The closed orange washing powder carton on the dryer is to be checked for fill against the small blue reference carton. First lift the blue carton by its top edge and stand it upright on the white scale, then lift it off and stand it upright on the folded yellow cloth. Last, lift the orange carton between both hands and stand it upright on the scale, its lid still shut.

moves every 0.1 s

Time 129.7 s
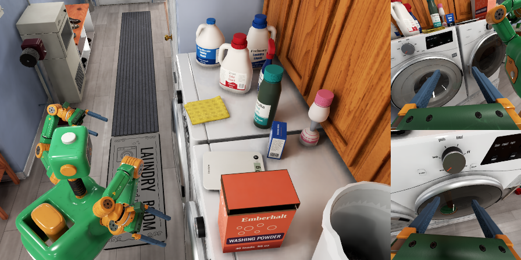C544 R474738369577563497487512402080e441712419 L392737496593522470468509406080e322762484

R500500498 L500500498
R500498498 L500497498
R500492498e500491500 L500491498e500491500
R500484498e500482500 L500483498e500483500
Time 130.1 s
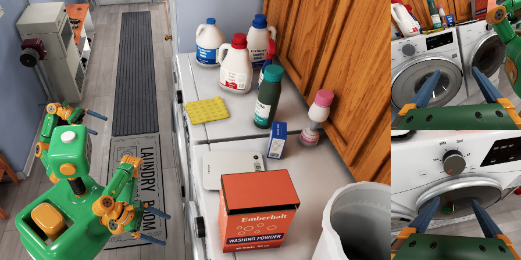C544 R474735369577563497487512402080e441711418 L392734496593522470468509406080e322760484

R500478498e500478500 L501476498e500477500
R500474498e500478499 L501472498e500472501
R501475498e500479499 L500474499e500474500
R501480498e500480500 L500480499e500480500
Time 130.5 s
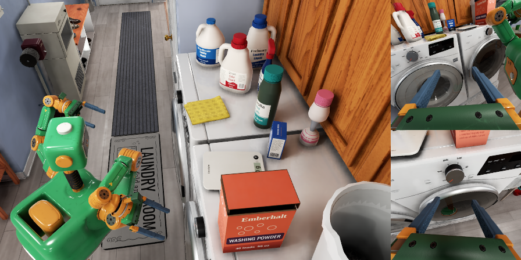C544 R474724369577564497487511402080e441701418 L392723496593522470468509406080e322749484

R500482498e500480500 L500481498e500482500
R500481499e500480500 L500480498e500481500
R500483498e500480501 L500482498e500483500
R500490498e500484501 L501489498e501489500
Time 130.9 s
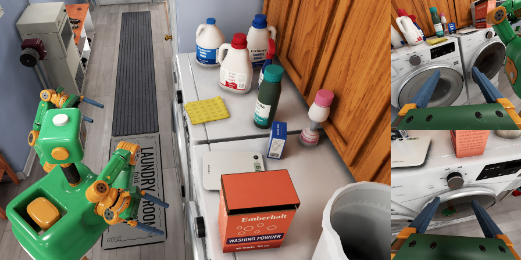C544 R474717369577563497487512402080e441692418 L392715496593522470468509406080e322741484

hold
hold
hold
hold
hold
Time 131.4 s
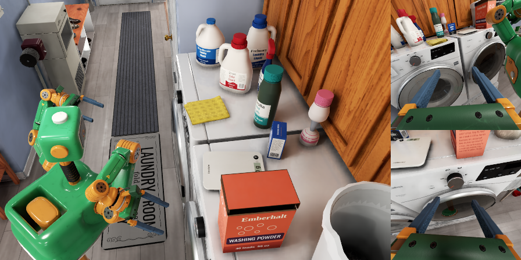C544 R474716369577563497487511402080e441691419 L393715496593522470468509406080e322740484

R509496503502499498500
R520491508504499496500
R531486514505498494500
R539483519506497492500
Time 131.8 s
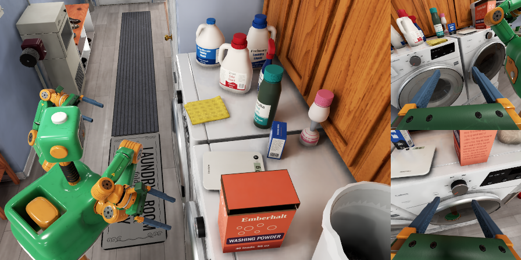C544 R482713373580560501490516402080e444693420 L392715496593522470468509406080e322740484

R543481521507497491500e506510509
R543480522507497490500e500508509
R543481521507498491500e503509508
R543483520506499492500
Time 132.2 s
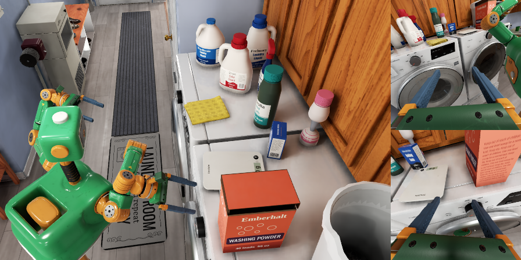C544 R501705383586550510496526404080e446696423 L393715496593522470468509406080e322740484

R545487520505500494500 L499500498
R547490519504501496500
R547494517503503498500
R546498516502504500500
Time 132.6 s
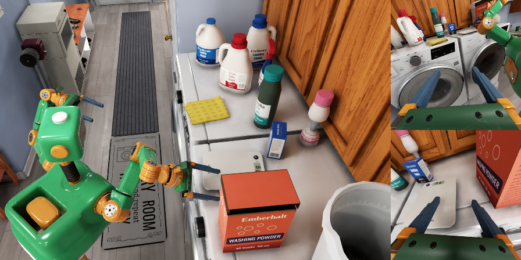C544 R521700392588546511495532405080e453702425 L392715496593522470468509406080e322740484

R546500515501505502500
R544501514501505502500
R535501511501504501500
R524501508501503501500
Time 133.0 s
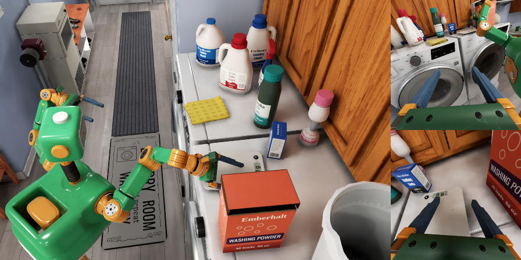C544 R539701399586550505487532406080e460705422 L393715496593522470468509406080e322740483

R512500503
R503500500
hold
hold
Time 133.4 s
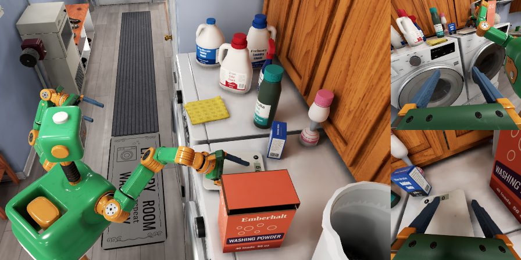C544 R542701400586550505486533407080e461705421 L393715496593522470468509406080e322740483

hold
hold
R500500497
hold
R500499497
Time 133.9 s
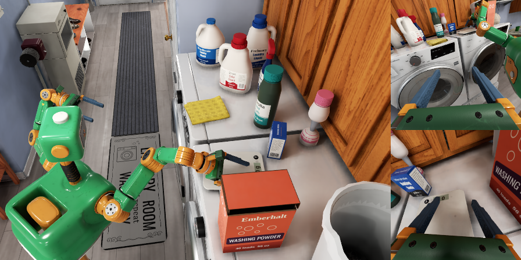C544 R542701400586550505486533407080e461705421 L393715496593522470468509406080e322740483

hold
hold
hold
R498507500
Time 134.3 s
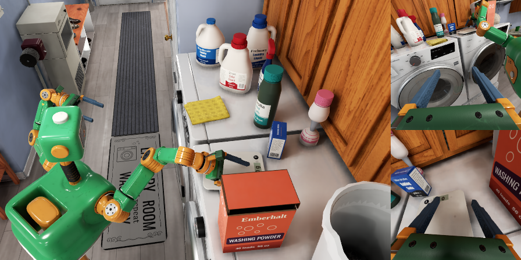C544 R542701399586550505486533407080e461705421 L393715496593522470468509406080e322740483

R496513502499499500500
R496512506
R497508510500499500500
R497504516500496500500
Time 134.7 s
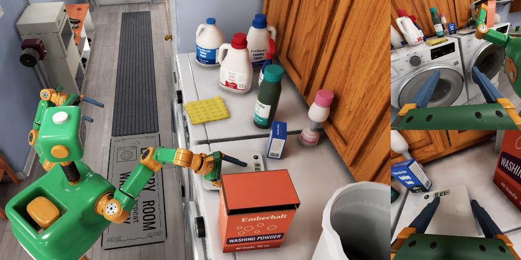C544 R541706403587549505488532406080e460709425 L393715496593522470468509406080e322740483

R496501522500493501500
R495500527501492501500
R495500530501491500500
R495500528500492500500 L498501503
